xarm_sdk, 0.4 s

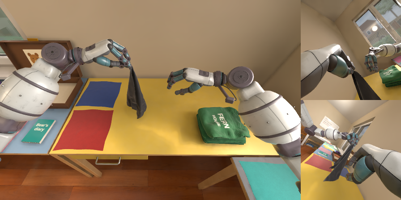R 641 -113 1017, 20 61 -77, 22 74 64, 30, tips 22 33 153, 30 83 154, 6 83 154. L 676 102 1128, 18 -76 -63, -15 61 -78, 0, tips 18 -54 152, 31 -62 155, 5 -60 153. Base. Head 0 48. Camera 203 0 1423, 67 0 -74, 0 -100 0
right.set_servo_cartesian([640.8, -113.4, 1017.4, 140.3, 0.8, 163.0])
right.set_gripper_position(216)
right.move_thumb(21.6, 32.5, 153.3)
right.move_index(29.8, 83.4, 154.4)
right.move_middle(5.7, 82.9, 154.5)
left.set_servo_cartesian([676.1, 102.4, 1127.8, -128.9, 0.0, -166.6])
left.set_gripper_position(0)
left.move_thumb(18.1, -53.6, 152.4)
left.move_index(30.6, -61.8, 154.7)
left.move_middle(5.1, -60.1, 153.2)
base.move(0.0, 0.0, 0.0)
head.move(0.1, 48.0)

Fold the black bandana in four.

right.set_servo_cartesian([618.1, -108.5, 949.8, 133.1, 0.6, 155.3])
right.set_gripper_position(215)
right.move_thumb(21.6, 32.6, 153.3)
right.move_index(29.8, 84.2, 154.4)
right.move_middle(5.8, 83.5, 154.8)
left.set_servo_cartesian([677.9, 98.2, 1140.4, -129.2, 0.1, -163.4])
left.move_thumb(25.5, -85.5, 137.2)
left.move_index(28.1, -38.1, 143.4)
left.move_middle(6.6, -51.1, 148.3)
base.move(-0.1, 0.0, 0.0)
head.move(0.2, 48.0)
